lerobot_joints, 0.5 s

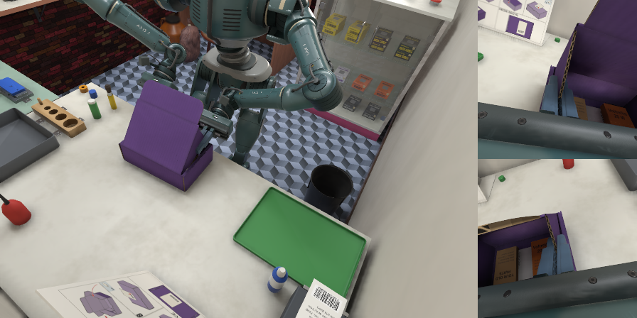R joints 102 14 -125 124 32 -87 131, 456 -55 922, 82 -4 -58, -7 -100 -3, 2. L joints 77 40 -124 125 -21 -90 119, 476 148 900, 97 -1 -22, 0 -100 3, 2. Torso joints 381. Base. Camera 949 467 1495, -62 -25 -74, -45 89 8
{"right_j1.pos": 102.1, "right_j2.pos": 14.0, "right_j3.pos": -125.3, "right_j4.pos": 124.4, "right_j5.pos": 31.9, "right_j6.pos": -86.7, "right_j7.pos": 131.4, "right_grip.pos": 2, "left_j1.pos": 76.9, "left_j2.pos": 39.6, "left_j3.pos": -123.7, "left_j4.pos": 125.2, "left_j5.pos": -20.9, "left_j6.pos": -90.4, "left_j7.pos": 118.9, "left_grip.pos": 2, "t1.pos": 381.2, "forward.pos": 0.0, "left.pos": 0.0, "turn_left.pos": 0.0}

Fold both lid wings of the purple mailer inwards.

{"right_j1.pos": 101.6, "right_j2.pos": 13.2, "right_j3.pos": -125.4, "right_j4.pos": 124.3, "right_j5.pos": 31.5, "right_j6.pos": -87.1, "right_j7.pos": 131.7, "right_grip.pos": 15, "left_j1.pos": 76.5, "left_j2.pos": 39.1, "left_j3.pos": -124.0, "left_j4.pos": 124.7, "left_j5.pos": -21.6, "left_j6.pos": -90.3, "left_j7.pos": 118.8, "left_grip.pos": 0, "t1.pos": 381.0, "forward.pos": 0.0, "left.pos": 0.0, "turn_left.pos": 0.0}
